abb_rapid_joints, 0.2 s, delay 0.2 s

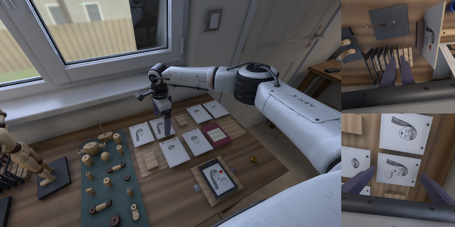R joints 81 21 -95 59 -93 79 -53, 584 -168 56, 0 0 -100, 100 3 0, 128. L joints 86 62 -90 66 89 -81 9, 538 507 134, 10 1 -100, -9 100 0, 14. Torso joints 378. Base. Camera 145 -31 570, 66 -27 -70, -38 -92 0
T_ROB_R: MoveAbsJ [81.1,21.4,-95.0,59.4,-93.1,78.6,-53.2], vmax, fine, tool0;
T_ROB_R: g_MoveTo 128.0;
T_ROB_L: MoveAbsJ [86.3,61.9,-90.3,66.0,88.8,-80.6,9.4], vmax, fine, tool0;
T_ROB_L: g_MoveTo 13.7;
Set_torso [378.5];
Set_base [0.0,0.0,0.0];

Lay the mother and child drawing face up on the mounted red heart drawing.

T_ROB_R: MoveAbsJ [80.1,21.1,-95.3,58.9,-93.5,77.7,-53.0], vmax, fine, tool0;
T_ROB_L: MoveAbsJ [85.3,62.0,-90.3,66.4,88.7,-79.3,9.6], vmax, fine, tool0;
Set_base [-0.2,0.0,0.0];
